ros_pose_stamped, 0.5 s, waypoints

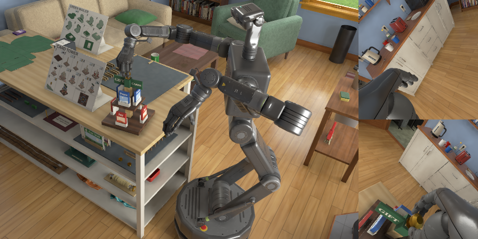R 579 -112 308, -1 0 -100, 24 97 0, 23, tips 15 27 124, 24 64 126, 7 66 125, -10 40 63, -21 39 56. L 277 429 415, 0 0 -100, -86 -51 0, 96, tips 15 12 123, 21 -106 124, 4 -106 125, -13 -107 122, -28 -104 102. Base. Camera 265 1403 1183, 1 -80 -60, -100 -7 7
right_pose: {position: {x: 0.5786, y: -0.1120, z: 0.3077}, orientation: {x: -0.119, y: -0.993, z: -0.002, w: 0.003}}
right_gripper: {position: 0.0229}
right_thumb: {thumb_x: 0.0150, thumb_y: 0.0270, thumb_z: 0.1243}
right_index: {index_x: 0.0245, index_y: 0.0637, index_z: 0.1256}
right_middle: {middle_x: 0.0066, middle_y: 0.0662, middle_z: 0.1249}
right_ring: {ring_x: -0.0095, ring_y: 0.0403, ring_z: 0.0630}
right_little: {little_x: -0.0208, little_y: 0.0391, little_z: 0.0565}
left_pose: {position: {x: 0.2772, y: 0.4294, z: 0.4150}, orientation: {x: 0.868, y: -0.497, z: 0.001, w: 0.000}}
left_gripper: {position: 0.0960}
left_thumb: {thumb_x: 0.0150, thumb_y: 0.0120, thumb_z: 0.1231}
left_index: {index_x: 0.0211, index_y: -0.1057, index_z: 0.1242}
left_middle: {middle_x: 0.0040, middle_y: -0.1062, middle_z: 0.1253}
left_ring: {ring_x: -0.0125, ring_y: -0.1069, ring_z: 0.1215}
left_little: {little_x: -0.0281, little_y: -0.1044, little_z: 0.1022}
base: {forward: 0.0000, left: 0.0000, turn_left: 0.000}

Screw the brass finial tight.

right_pose: {position: {x: 0.5784, y: -0.1129, z: 0.3076}, orientation: {x: -0.530, y: -0.848, z: 0.003, w: 0.001}}
right_gripper: {position: 0.0082}
right_thumb: {thumb_x: 0.0163, thumb_y: 0.0367, thumb_z: 0.1220}
right_index: {index_x: 0.0226, index_y: 0.0578, index_z: 0.1237}
right_middle: {middle_x: 0.0057, middle_y: 0.0632, middle_z: 0.1240}
right_ring: {ring_x: -0.0095, ring_y: 0.0404, ring_z: 0.0582}
right_little: {little_x: -0.0208, little_y: 0.0398, little_z: 0.0532}
left_pose: {position: {x: 0.2767, y: 0.4291, z: 0.4153}, orientation: {x: 0.868, y: -0.497, z: 0.001, w: 0.000}}
base: {forward: -0.0001, left: -0.0001, turn_left: 0.000}
